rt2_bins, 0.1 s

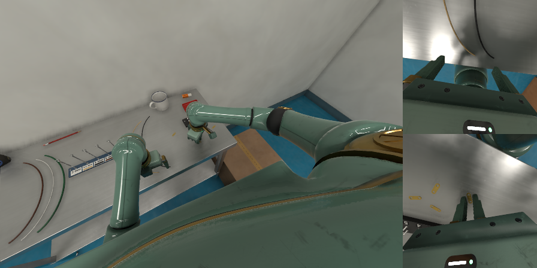R 434 -150 12, 0 0 -100, -62 79 0, 14. L 346 91 60, 0 0 -100, 0 -100 0, 110. Camera 112 -28 612, 49 -21 -84, -40 -92 0

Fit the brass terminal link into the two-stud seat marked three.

0 128 128 128 128 128 130 231 128 128 128 128 128 128 0
